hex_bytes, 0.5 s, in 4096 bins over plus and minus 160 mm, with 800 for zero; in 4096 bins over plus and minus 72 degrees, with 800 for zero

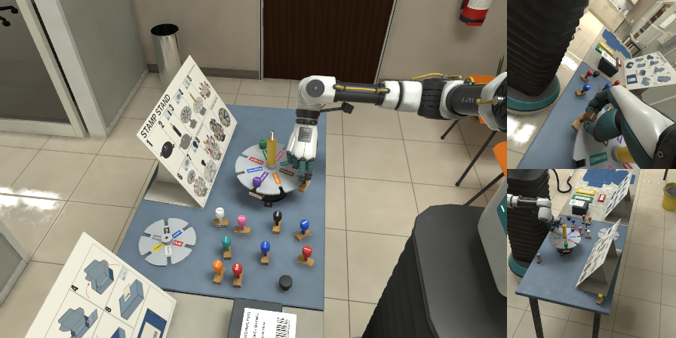R 136 763 745, 0 100 -3, -21 -3 -98, 14, tips 15 34 123, 23 64 125, 5 64 124, -10 43 56, -22 42 51. Base. Camera 888, -1 71 71, 100 1 0

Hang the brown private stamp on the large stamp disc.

70F7BF84A7F580D801FEA800800800800800800800800800800800800800800800800800800
